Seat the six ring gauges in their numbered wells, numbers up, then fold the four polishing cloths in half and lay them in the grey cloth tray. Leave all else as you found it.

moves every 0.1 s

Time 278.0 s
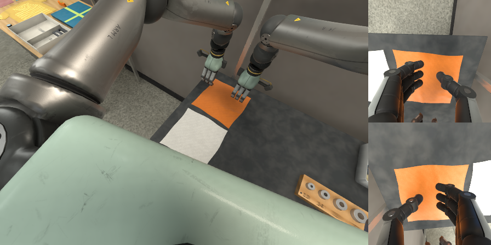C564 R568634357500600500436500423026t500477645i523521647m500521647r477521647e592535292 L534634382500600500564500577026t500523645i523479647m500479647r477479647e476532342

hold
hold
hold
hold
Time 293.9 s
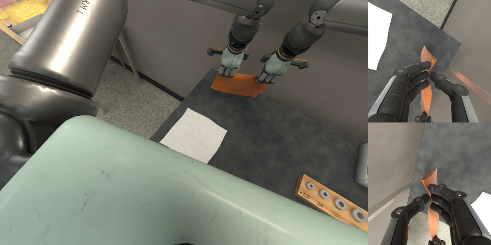C564 R586610360506597525477526406000t500491644i523506645m500509646r477507646e608518276 L545610369506597525523475594000t500509644i523493646m500491646r477494646e472517340

R498496473497501500500 L498496475497501501500e501493497
R498497478497501501500 L498496479498501500500e503489495
R499497483 L499498484498500500500e503492496
R499498489498500500500 L499498489498500500500
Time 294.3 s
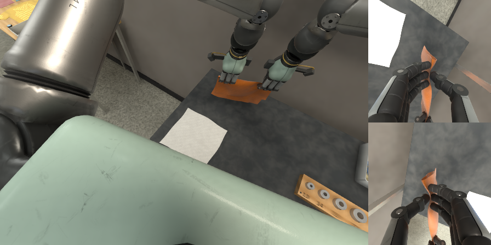C564 R585609351505598521476522405000t500491644i523506645m500509646r477507646e612516272 L545609360505598521524478595000t500509644i523493646m500491646r477494646e472513339

R499499494
hold
hold
L499499498
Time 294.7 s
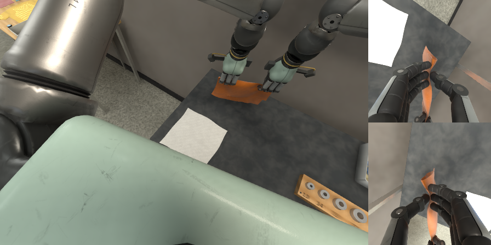C564 R585609349505598520476521405000t500491644i523506645m500509646r477507646e612516271 L545609358505598520524479595000t500509644i523493646m500491646r477494646e472513339

L499499498
hold
B500496498
B501489495
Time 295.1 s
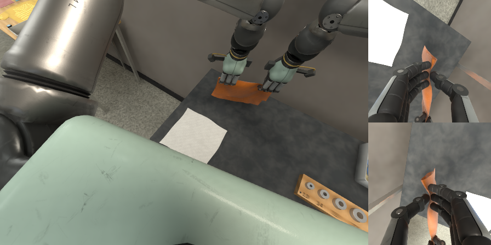C564 R585609349505598520476521405000t500491644i523506645m500509646r477507646e613516271 L545609358505598520524479595000t500509644i523493646m500491646r477494646e472513339

B502481492
B502474489
B502466486
B502460483
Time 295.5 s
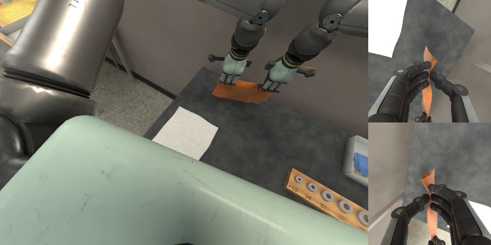C564 R586609349506598520476521405000t500491644i523506645m500509646r477507646e613516271 L545609358505598520524479595000t500509644i523493646m500491646r477494646e473513338

B503455480
B503450478
B503445477
B503441475
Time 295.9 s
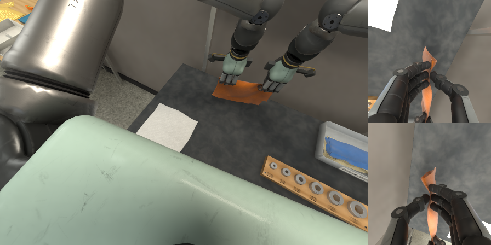C564 R585609349506598520476521405000t500491644i523506645m500509646r477507646e613516271 L545609358505598520524479595000t500509644i523493646m500491646r477494646e472513338

B503437472
B503435471
B504434471
B504432471
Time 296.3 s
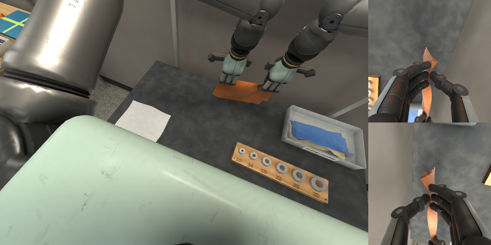C564 R585609349505598520476521405000t500491644i523506645m500509646r477507646e612516271 L545609358505598520524479595000t500509644i523493646m500491646r477494646e471513339

B503432471
B503434471
B504435471
B503438473
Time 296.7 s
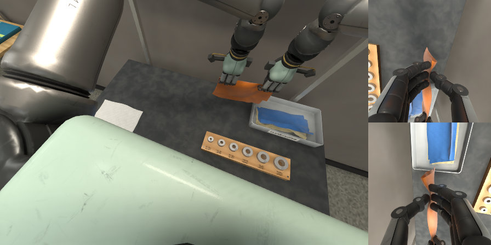C564 R585609349505598520476521405000t500491644i523506645m500509646r477507646e612516271 L544609358505598520524479595000t500509644i523493646m500491646r477494646e471513339

B503441475
B503444476
B503450478
B503455480
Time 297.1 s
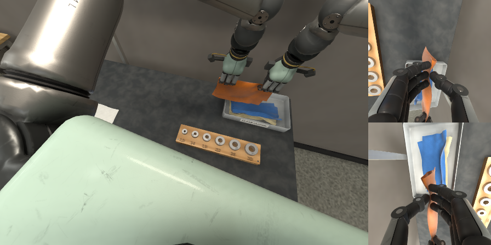C564 R585609349505598520476521405000t500491644i523506645m500509646r477507646e611516272 L544609358505598520524479595000t500509644i523493646m500491646r477494646e471513339

B503461483
B502466486
B501473489
B501481491
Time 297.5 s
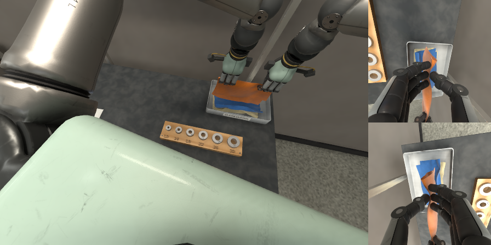C564 R584609350505598520476521405000t500491644i523506645m500509646r477507646e611516272 L544609358505598520524479595000t500509644i523493646m500491646r477494646e470513339

B501489494
B501495498
hold
hold
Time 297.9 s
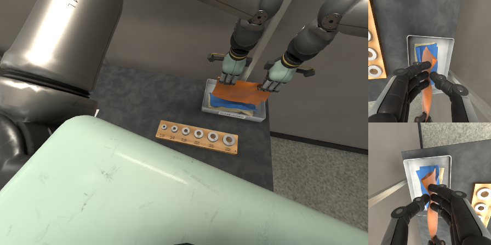C564 R585609350505598520476521405000t500491644i523506645m500509646r477507646e611516272 L544609358505598520524479595000t500509644i523493646m500491646r477494646e471513339

hold
hold
hold
hold
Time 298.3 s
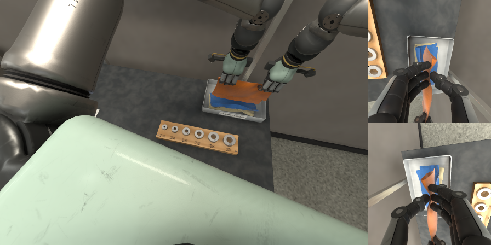C564 R585609349505598520476521405000t500491644i523506645m500509646r477507646e612516271 L545609358505598520524479595000t500509644i523493646m500491646r477494646e472513339

hold
hold
hold
hold
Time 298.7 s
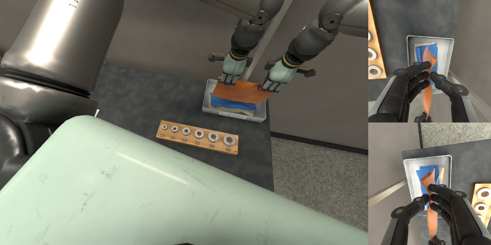C564 R585609349505598520476521405000t500491644i523506645m500509646r477507646e612516271 L545609358505598520524479595000t500509644i523493646m500491646r477494646e472513339

hold
hold
hold
hold
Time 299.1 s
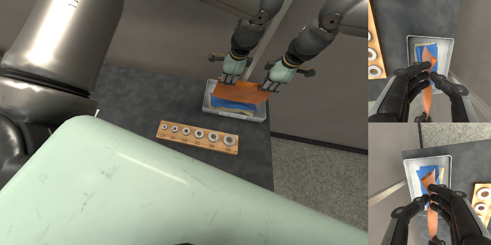C564 R585609349505598520476521405000t500491644i523506645m500509646r477507646e612516271 L545609358505598520524479595000t500509644i523493646m500491646r477494646e472513339

hold
hold
hold
hold
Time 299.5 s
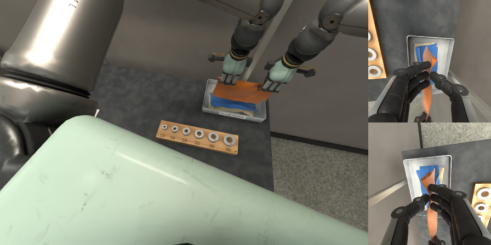C564 R585609349505598520476521405000t500491644i523506645m500509646r477507646e612516271 L545609358505598520524479595000t500509644i523493646m500491646r477494646e472513339

hold
hold
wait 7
R499501499 L499501500
R500503500 L499503500
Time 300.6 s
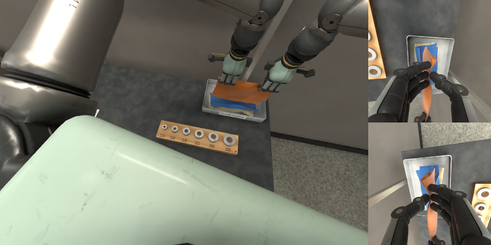C564 R585609350505598520476521405000t500491644i523506645m500509646r477507646e612516271 L545609358505598520524479595000t500509644i523493646m500491646r477494646e472513339

R500506501 L499506501
R500508502 L500509502
R500511502 L500511502
R500513503 L500513503
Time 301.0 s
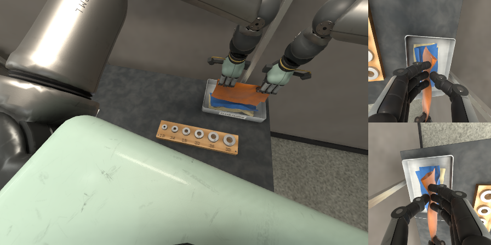C564 R586614351505598520476521405000t500491644i523506645m500509646r477507646e612518273 L545614359505598520524479595000t500509644i523493646m500491646r477494646e473516340

R500515503 L500515504
R500516503500499500500 L499516504500499500500
R500516504 L499517504
R500517504 L500517503
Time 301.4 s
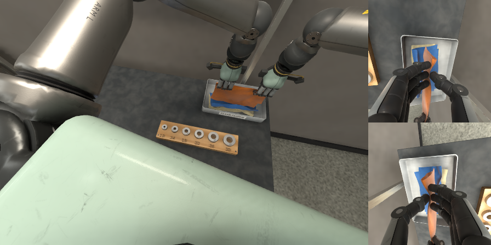C564 R586621353505598520477520405000t500491644i523506645m500509646r477507646e611523275 L545622362505598520523479595000t500509644i523493646m500491646r477494646e474521341

R500517503501500500500 L500517503
R500517502 L500517503
R501516504 L500516505
R501516505 L500516506
